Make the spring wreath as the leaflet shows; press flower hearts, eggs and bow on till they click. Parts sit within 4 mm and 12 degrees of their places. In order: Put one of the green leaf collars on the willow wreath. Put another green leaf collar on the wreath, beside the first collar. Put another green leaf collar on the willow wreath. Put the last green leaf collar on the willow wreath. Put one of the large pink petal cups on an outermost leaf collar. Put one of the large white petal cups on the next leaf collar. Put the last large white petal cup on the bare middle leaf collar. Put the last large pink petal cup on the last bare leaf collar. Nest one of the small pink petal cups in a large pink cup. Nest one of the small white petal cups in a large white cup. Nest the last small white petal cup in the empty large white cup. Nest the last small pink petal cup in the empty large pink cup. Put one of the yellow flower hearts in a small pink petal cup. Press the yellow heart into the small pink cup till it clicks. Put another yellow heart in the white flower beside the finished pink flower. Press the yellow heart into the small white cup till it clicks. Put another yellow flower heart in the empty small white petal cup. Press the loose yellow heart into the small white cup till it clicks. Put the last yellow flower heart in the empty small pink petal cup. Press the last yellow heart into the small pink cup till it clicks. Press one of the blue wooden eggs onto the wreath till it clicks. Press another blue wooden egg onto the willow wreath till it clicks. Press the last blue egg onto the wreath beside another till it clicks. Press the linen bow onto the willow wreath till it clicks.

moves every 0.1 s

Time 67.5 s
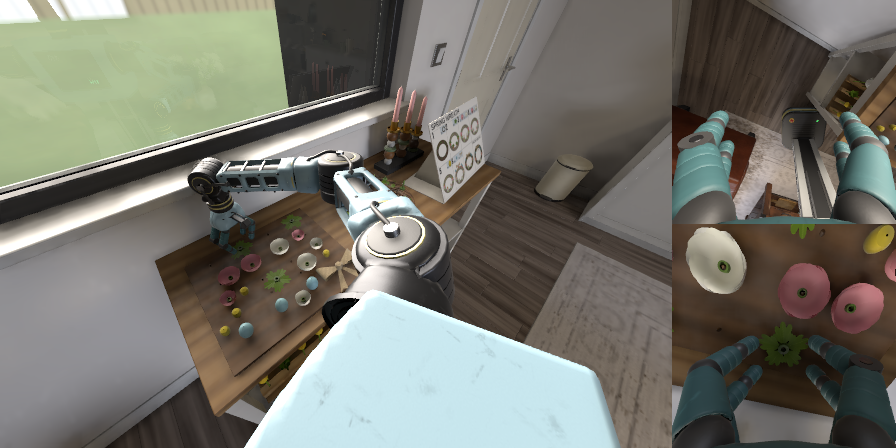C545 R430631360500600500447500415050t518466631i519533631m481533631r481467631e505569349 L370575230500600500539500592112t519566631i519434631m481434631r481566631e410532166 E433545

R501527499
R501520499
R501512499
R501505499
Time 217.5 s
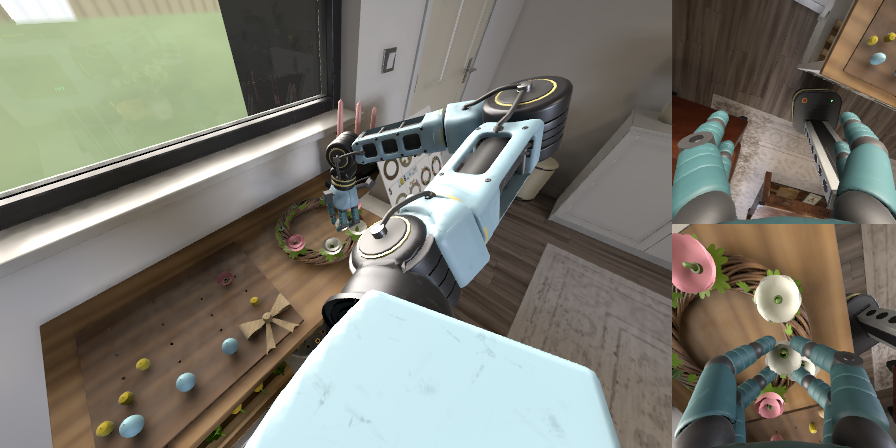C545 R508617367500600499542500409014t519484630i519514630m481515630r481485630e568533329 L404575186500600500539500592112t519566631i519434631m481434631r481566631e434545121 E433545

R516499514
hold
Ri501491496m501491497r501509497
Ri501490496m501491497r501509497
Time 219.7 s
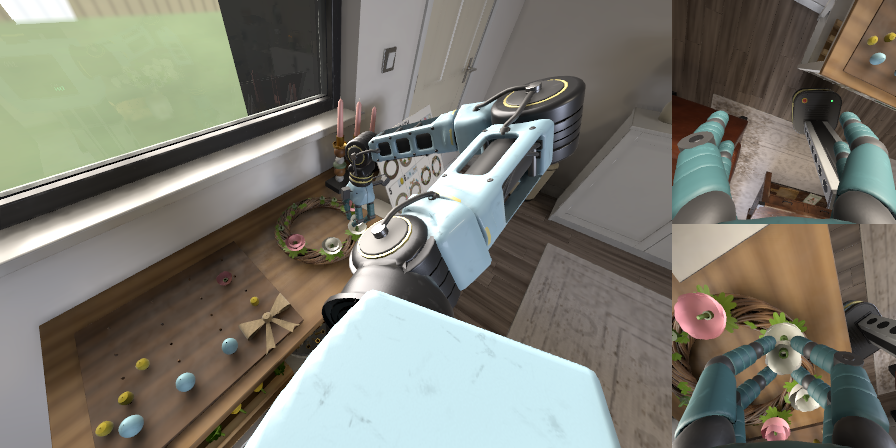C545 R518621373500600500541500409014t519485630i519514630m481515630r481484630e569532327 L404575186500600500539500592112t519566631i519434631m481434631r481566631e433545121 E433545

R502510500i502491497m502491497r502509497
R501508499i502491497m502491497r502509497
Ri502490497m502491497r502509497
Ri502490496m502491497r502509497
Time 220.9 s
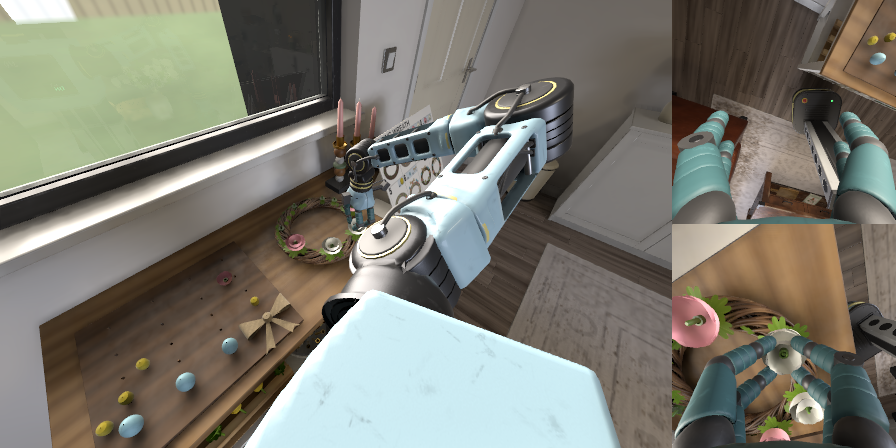C545 R519625374500600500541500409014t519485630i519515630m481515630r481485630e569533329 L404575186500600500539500592112t519566631i519434631m481434631r481566631e433545121 E433545

Ri502490496m502491497r502509497
Ri502490496m502491496r502509497
Ri502490496m502491496r502509497
Ri502490496m502491496r502509497
Rt500503499i501495498m501495498r501504498
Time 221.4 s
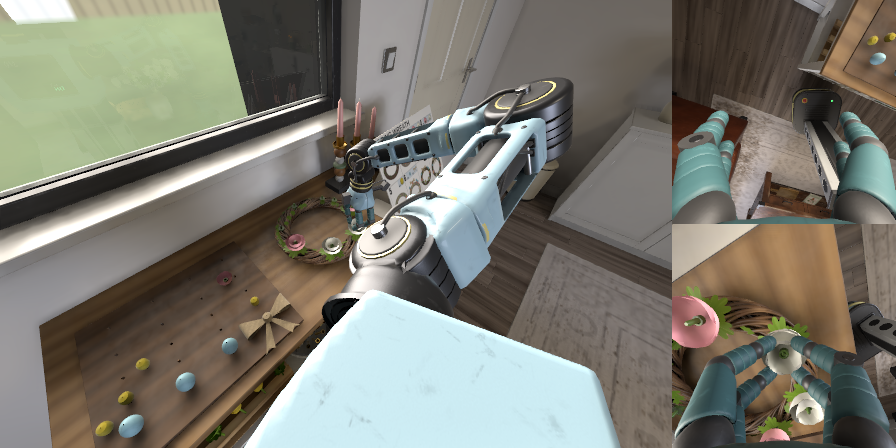C545 R519625374500600500541500409014t519485630i519515630m481515630r481485630e569533329 L404575186500600500539500592112t519566631i519434631m481434631r481566631e433545121 E433545

R501499500t500501500i500501500m500500501r500499500
Rt500498500i500502500m500502500r500498500
Rt500495500i500504500m500504500r500496500
Rt500490500i500509500m500509500r500491500
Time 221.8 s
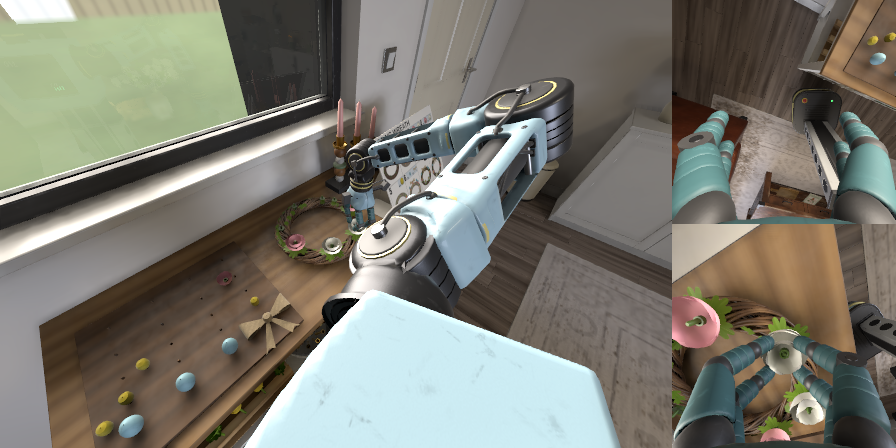C545 R519625374500600500541500409021t519481630i519518630m481519630r481481630e569533329 L404575186500600500539500592112t519566631i519434631m481434631r481566631e434545121 E433545

Rt499490501i500511501m500510501r500489501
Ri500508501r500493501
Rm500504501
R500499499i500501500m500501500
R500498499
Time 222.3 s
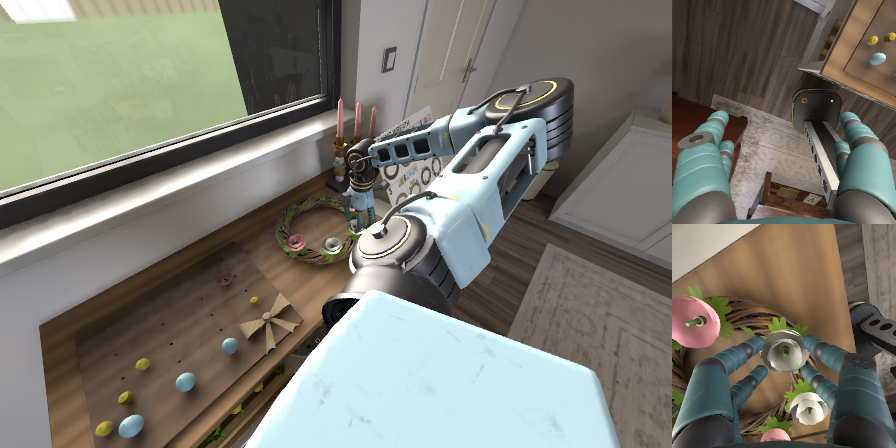C545 R519625374500600500541500409038t518473631i519527631m481527631r481473631e569533329 L404575186500600500539500592112t519566631i519434631m481434631r481566631e433545121 E433545

R500491499
R501481499500501500500
R493470495500502500500
R479462489500504500500e502497496
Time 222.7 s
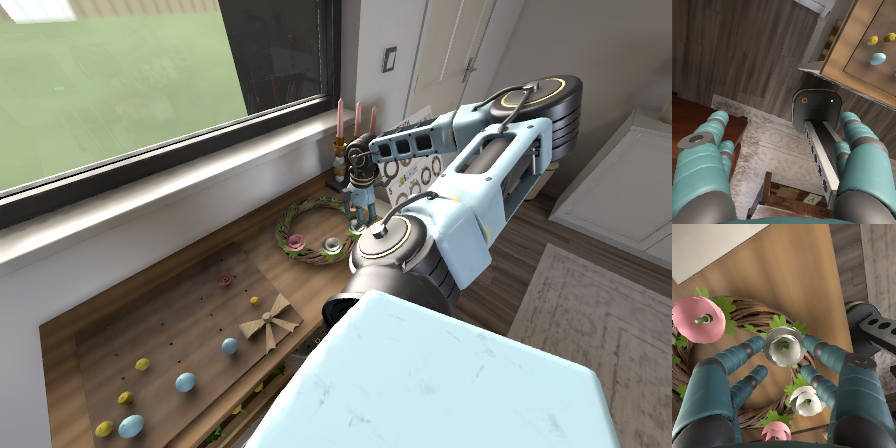C545 R518620373500600500541500409038t518473631i519527631m481527631r481473631e569532327 L404575186500600500539500592112t519566631i519434631m481434631r481566631e433545121 E433545

R462465482500506500500
R447476476500508500500
R437489473499508500500
R432498471499509500500
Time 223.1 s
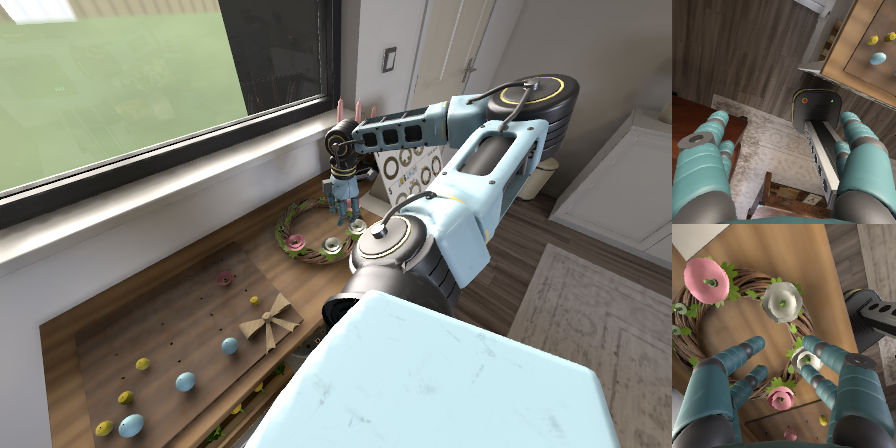C545 R504611368501600501534500406038t518473631i519527631m481527631r481473631e567533331 L404575186500600500539500592112t519566631i519434631m481434631r481566631e433545121 E433545

R431501470499508501500
R431503469500508501500
R431503468500508501500
R432504468500509501500
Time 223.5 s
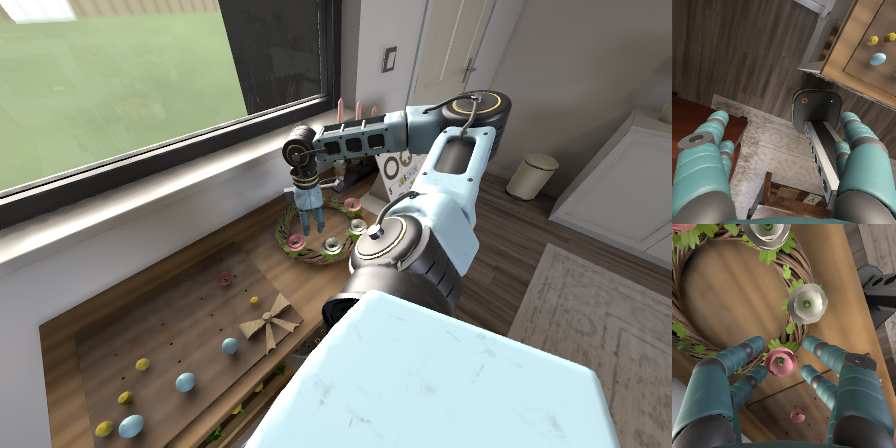C545 R482612358501600500525500403038t518473631i519527631m481527631r481473631e555541342 L404575186500600500539500592112t519566631i519434631m481434631r481566631e434545121 E433545

R432507469500509501500
R432510469500509501500
R432514470500509501500
R433517470500508501500e431550508
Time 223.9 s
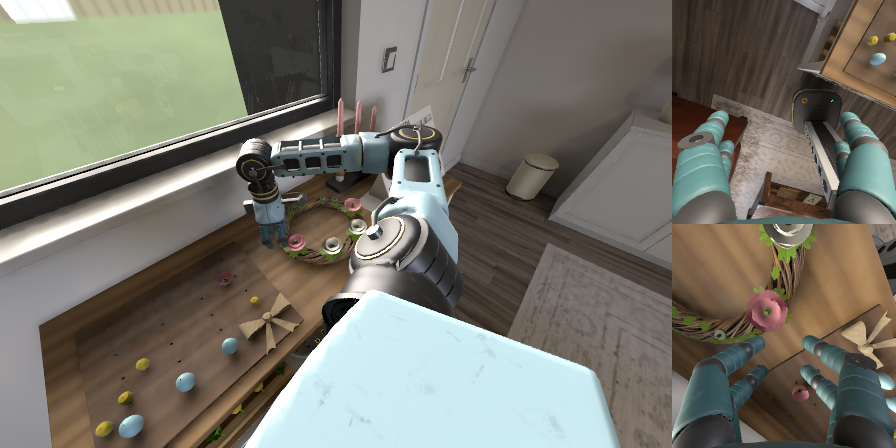C545 R461615349501600500516500401038t518473631i519527631m481527631r481473631e537558351 L404575186500600500539500592112t519566631i519434631m481434631r481566631e434545120 E433545

R433519470500508501500e431543501
R434521470501508501500
R438521471501508501500
R444520474501507501500
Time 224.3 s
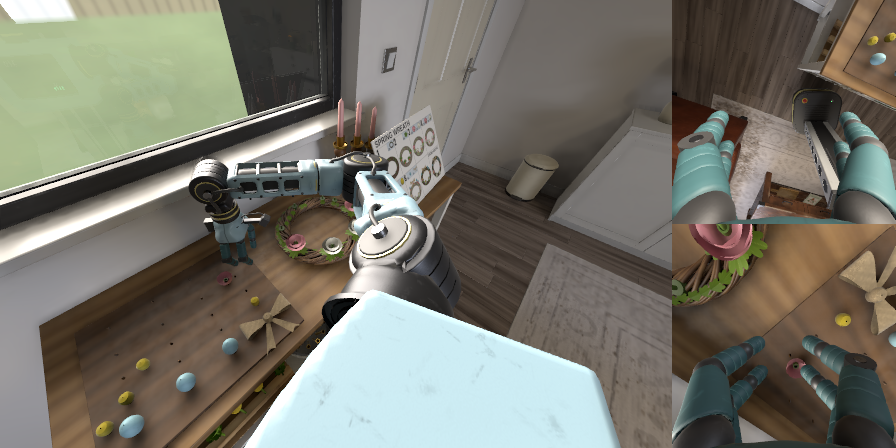C545 R440621340501600499507499400038t518473631i519527631m481527631r481473631e515571350 L404575186500600500539500592112t519566631i519434631m481434631r481566631e434545120 E433545

R454517479501505501500
R466513484
R478509490
hold
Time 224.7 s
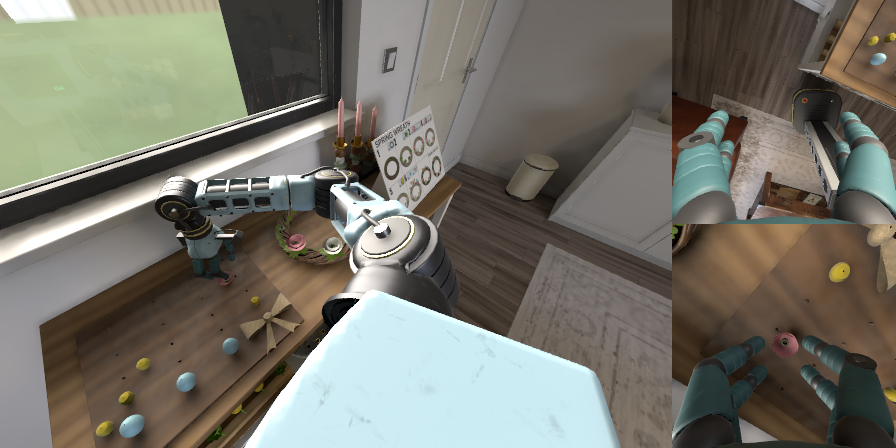C545 R427626334501600500502500400038t518473631i519527631m481527631r481473631e502576346 L405575186500600500539500592112t519566631i519434631m481434631r481566631e434545121 E433545

hold
hold
R501500500500500501500
hold
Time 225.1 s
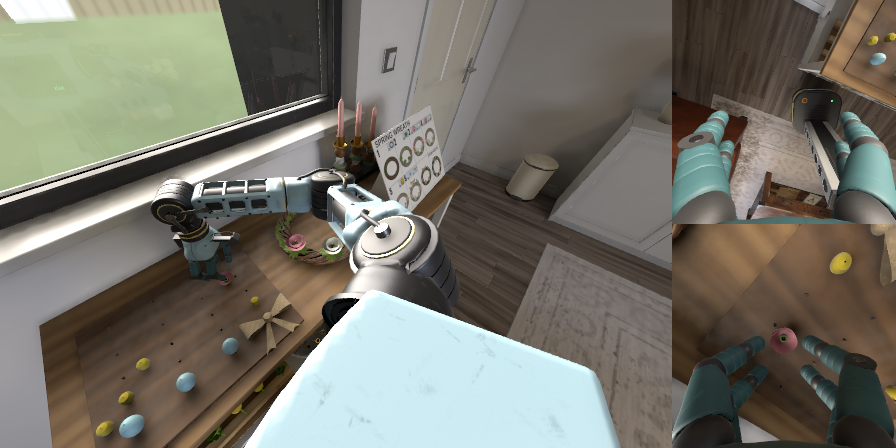C545 R426627334500600500502500400038t518473631i519527631m481527631r481473631e501577345 L405575186500600500539500592112t519566631i519434631m481434631r481566631e434545120 E433545

R501501500
R501508500
R501516500
R501524500
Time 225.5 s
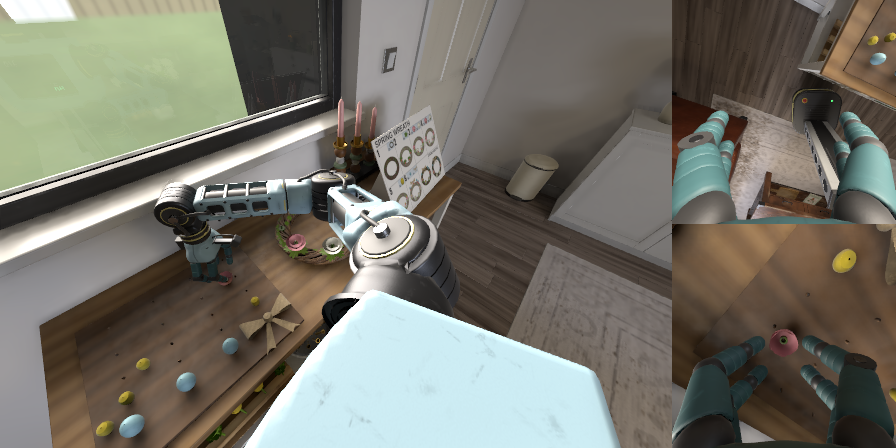C545 R426630334500600500502500400038t518473631i519527631m481527631r481473631e501577345 L405575186500600500539500592112t519566631i519434631m481434631r481566631e434545121 E433545

R501526500
R501524500
R501518500
hold
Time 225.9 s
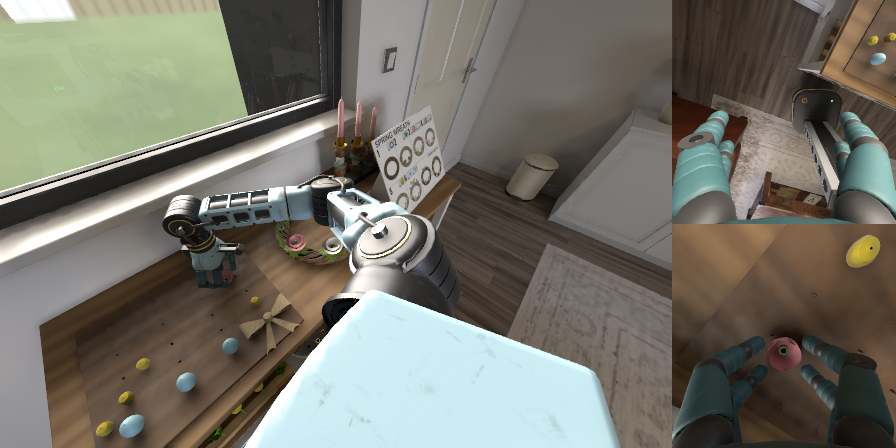C545 R426637334500600500502500400038t518473631i519527631m481527631r481473631e501580344 L405575186500600500539500592112t519566631i519434631m481434631r481566631e434545120 E433545

hold
R501501500
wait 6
Rt500505500i500495500m500495500r500505500
R502500500
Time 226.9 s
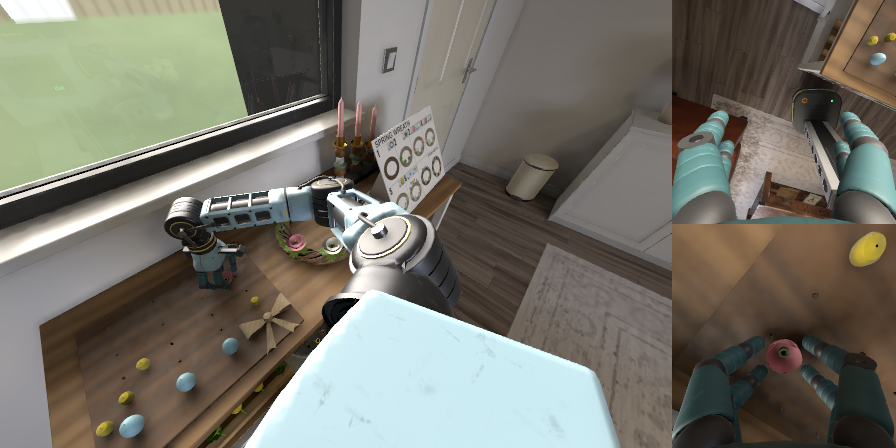C545 R426638334500600500502500400036t518474631i519526631m481526631r481474631e502580344 L405575186500600500539500592112t519566631i519434631m481434631r481566631e434545120 E433545

Rt500505500
Rt500505500i500495500m500496500r500505500
R501499500t500505500i500496500m500496500r500505500
Rt500505500i500496500m500496500
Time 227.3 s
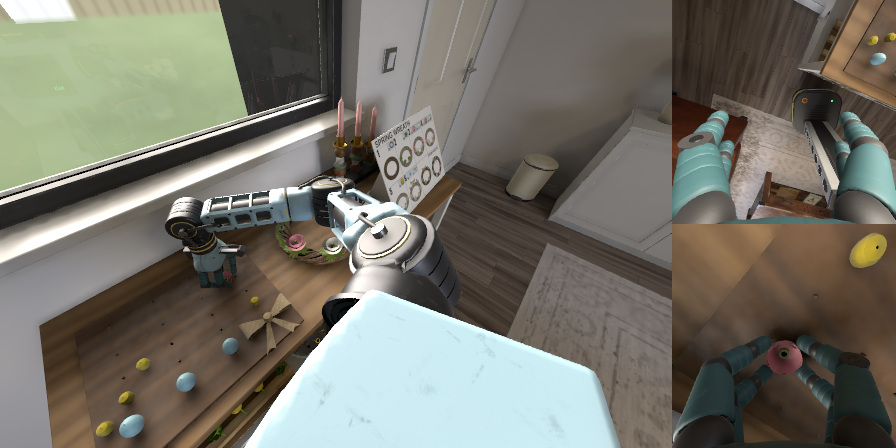C545 R426638334500600500502500400024t518480631i519520631m481521631r481480631e502580344 L405575186500600500539500592112t519566631i519434631m481434631r481566631e434545120 E433545

Rt500502500i500496500m500499500r500505500
Ri500498499m500498499r500502499
Rt500504499i500493498m500492498r500507498
Rt500507497i500489496m500488496r500511496
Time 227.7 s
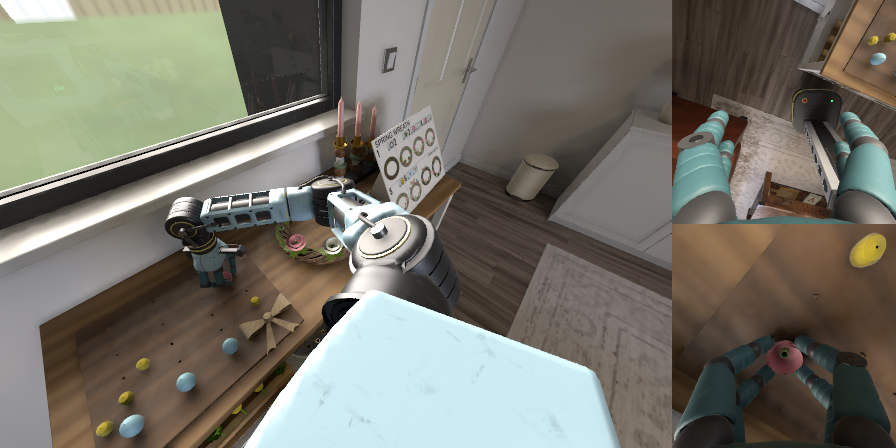C545 R426638334500600500502500400020t518482631i519518631m481520631r481482631e502580344 L405575186500600500539500592112t519566631i519434631m481434631r481566631e434545120 E433545

R501496500t500508497i500488496m500487496r500512496
R501490500m500491497r500511496
R501480500
R501468500
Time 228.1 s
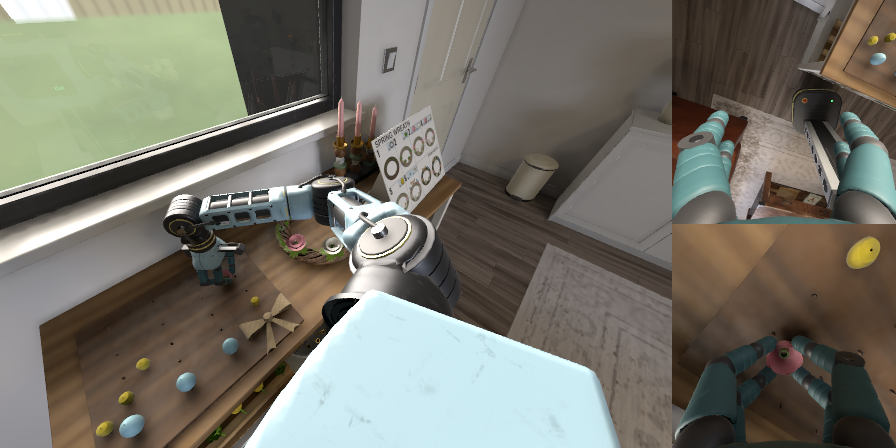C545 R426635334500600500502500400014t519485630i519516630m481516630r481484630e502579345 L405575186500600500539500592112t519566631i519434631m481434631r481566631e434545120 E433545

R501463500
R501465500
R501475499
R501485500
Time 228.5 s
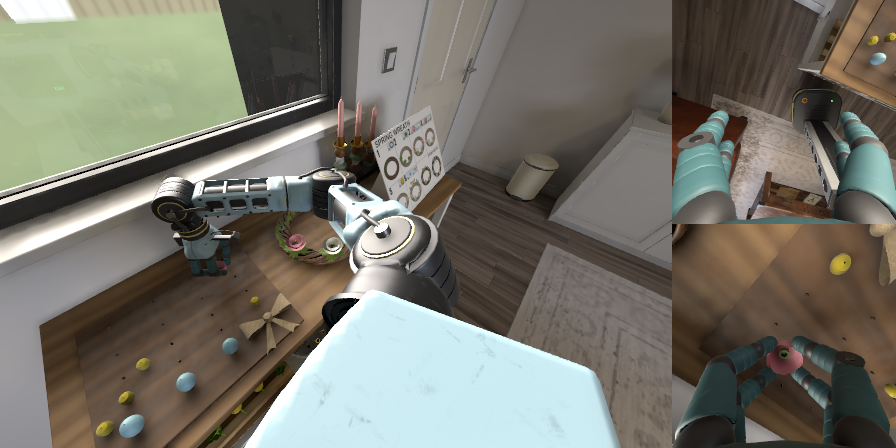C545 R426625334500600500502500400013t519486630i519516630m481515630r481484630e501576346 L405575186500600500539500592112t519566631i519434631m481434631r481566631e434545121 E433545

hold
hold
hold
hold
R509497506500502500500
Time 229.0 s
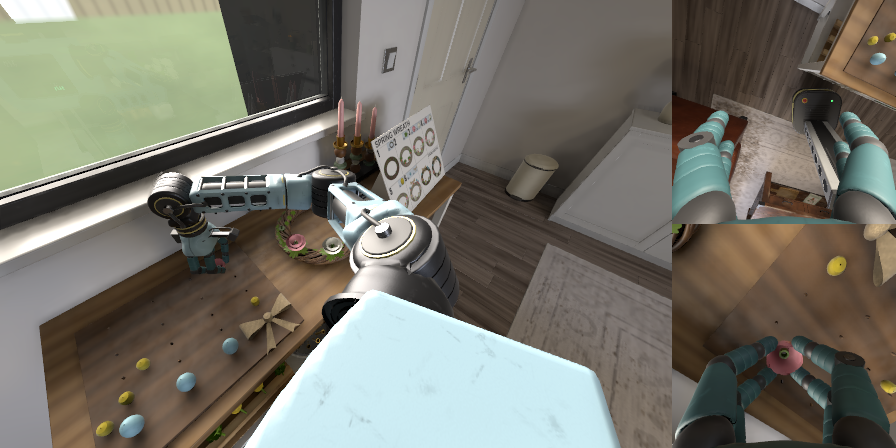C545 R426623334500600500502500400013t519486629i519516630m481515630r481484630e501576346 L405575186500600500539500592112t519566631i519434631m481434631r481566631e434545120 E433545

R518494514500503500500t500503499i500490496r500511496
R533490526500506500500
R544487536500507500500
R552486543500508500500
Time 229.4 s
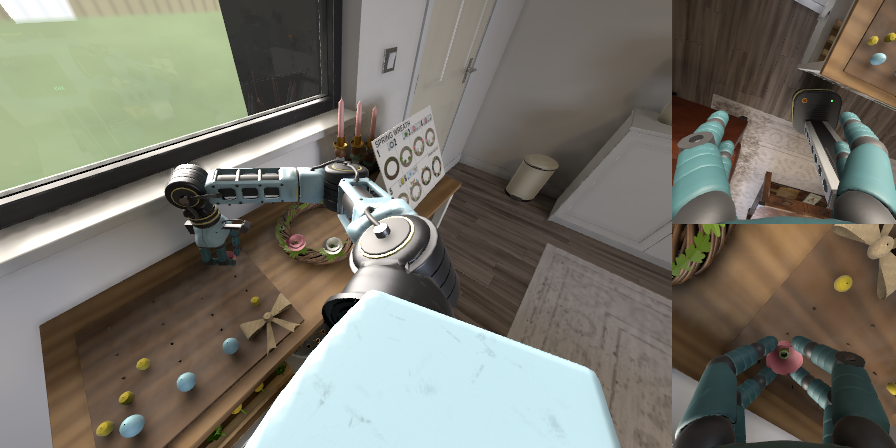C545 R434621340500600500497500400013t519486629i519515630m481514629r481484630e510573349 L405575186500600500539500592112t519566631i519434631m481434631r481566631e434545120 E433545

R556487545500509500500i500491497r500510496
R557489546500509499500
R558492547500509499500
R558496547500509499500
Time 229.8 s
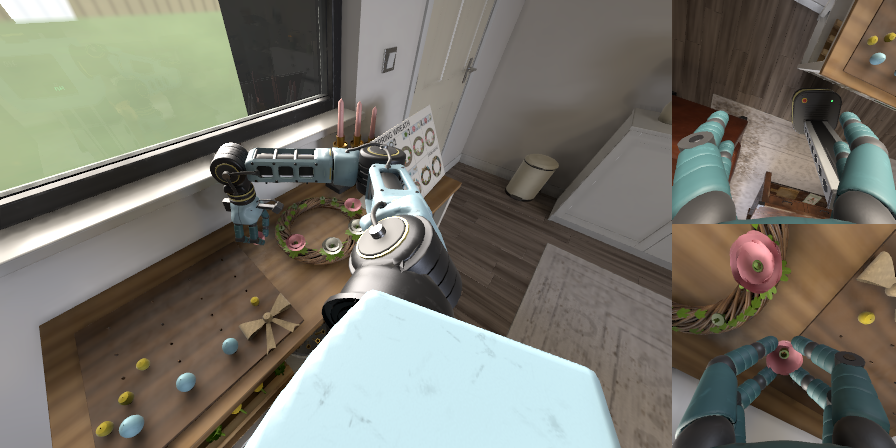C545 R451618355500600500487500401012t519487629i519515630m481514629r481484630e527565351 L404575186500600500539500592112t519566631i519434631m481434631r481566631e434545120 E433545

R558497547500509500500t500502499m500495498
R558498547500509500500
R558498547500509499500
R558499547500509499500
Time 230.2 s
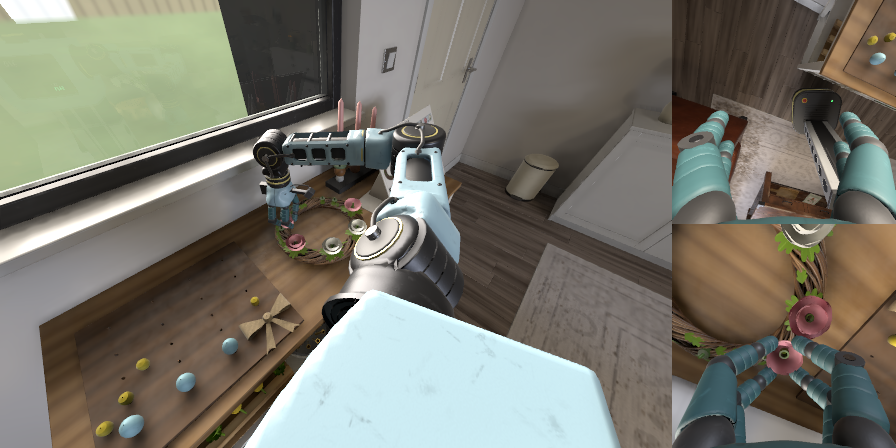C545 R469617370500600500478500402012t519487629i519515630m481514629r481485630e542553349 L404575186500600500539500592112t519566631i519434631m481434631r481566631e434545120 E433545

R558499547500509499500
R558499547500509500500t499502500
R558499547501509500500m501496499r501510496e520483489
R558499547501509500500m501496499r501510496
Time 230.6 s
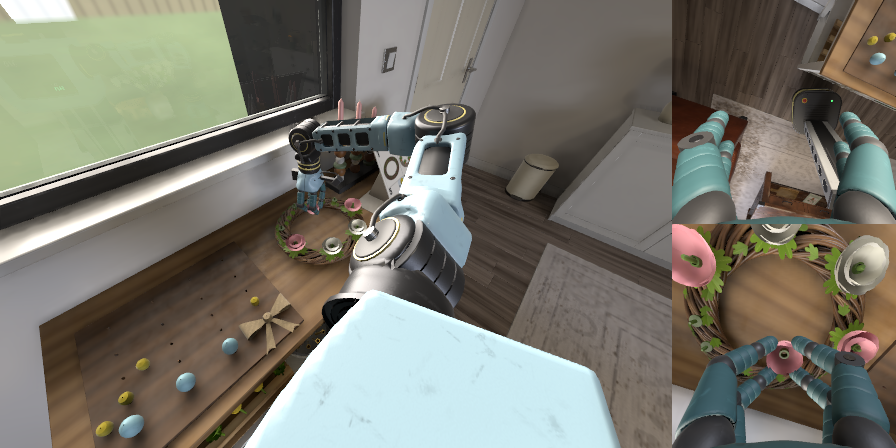C545 R487617385500600499468499405013t519486630i519515630m481514629r481485630e550545345 L404575186500600500539500592112t519566631i519434631m481434631r481566631e434545120 E433545

R557499546501509500500i501491496r501510496
R553499542501509499500i501491496m501495498r501510496
R547499537501508499500i501491496m501495498r501510496
R536499528i501490496m501495498r501510496
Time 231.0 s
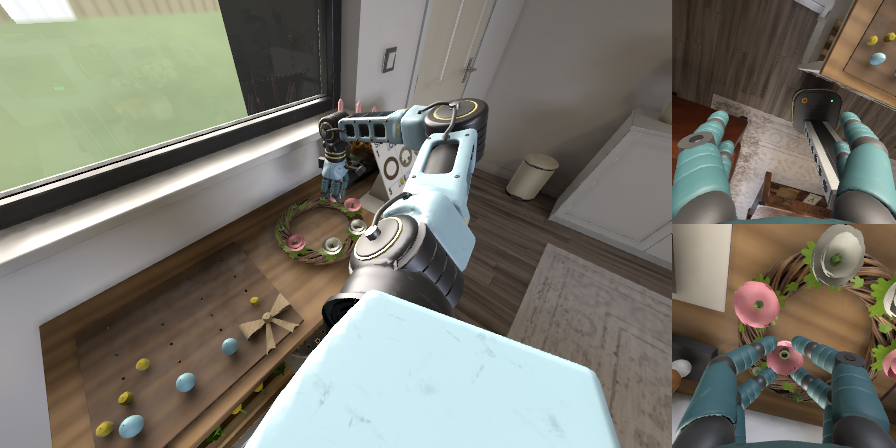C545 R503617399500600500459499409013t519486630i519515630m481514629r481485630e553543344 L404575186500600500539500592112t519566631i519434631m481434631r481566631e434545120 E433545

R526499520
R516499511
hold
hold
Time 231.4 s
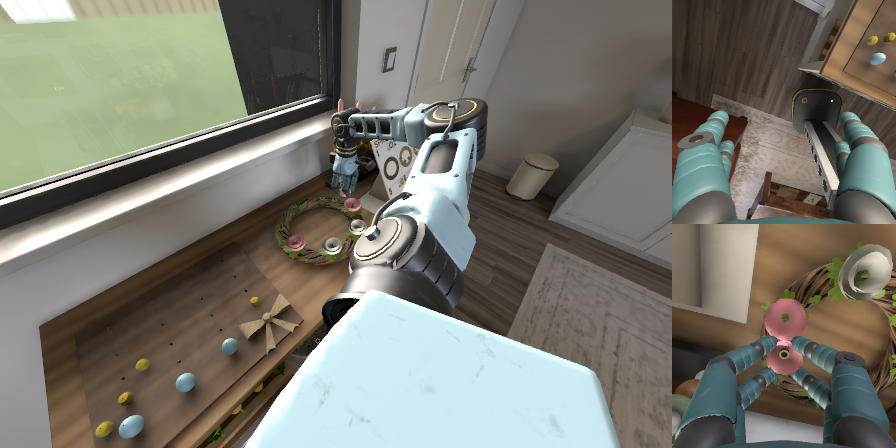C545 R510617404500600500457500410013t519485630i519515630m481515630r481485630e553543344 L404575186500600500539500592112t519566631i519434631m481434631r481566631e434545120 E433545

hold
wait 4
R500499498i501491497m501493498r501510497
Ri501491497m501493498r501510497
Ri501491497m501493498r501510496
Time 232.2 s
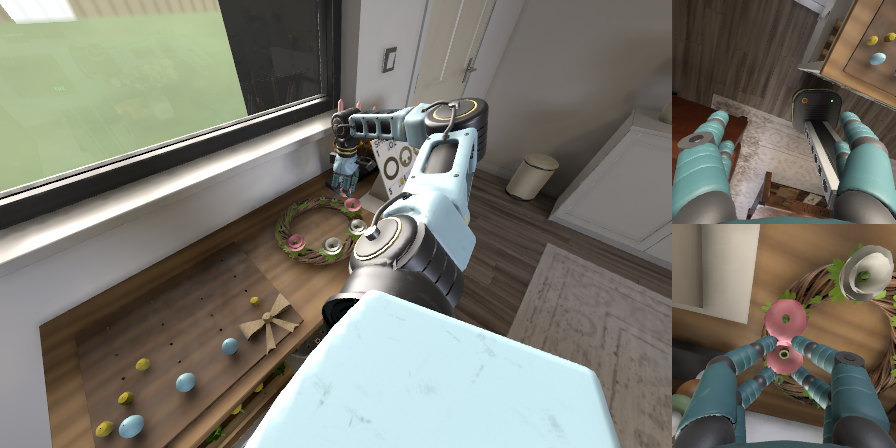C545 R510617404500600500457500410013t519485630i519515630m481516630r481485630e553543343 L404575186500600500539500592112t519566631i519434631m481434631r481566631e434545120 E433545

hold
hold
R509501494
R517504490
